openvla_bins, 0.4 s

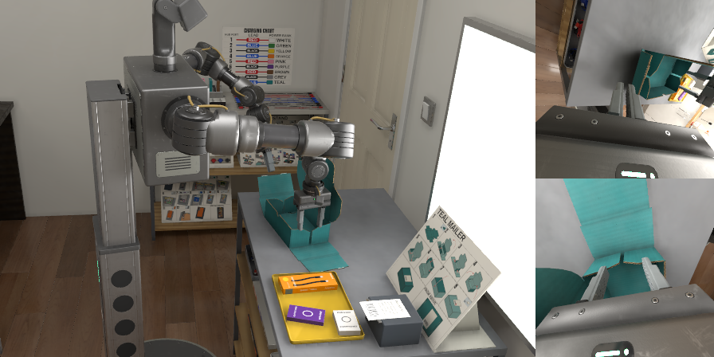R 138 151 1904, -5 90 43, -93 12 -36, 59. L 12 -38 2195, 23 97 -9, 33 -17 -93, 7. Base. Camera 1821, 5 -90 -43

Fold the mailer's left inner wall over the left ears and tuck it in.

128 128 128 128 128 128 140 133 158 131 100 133 125 19 128 128 128
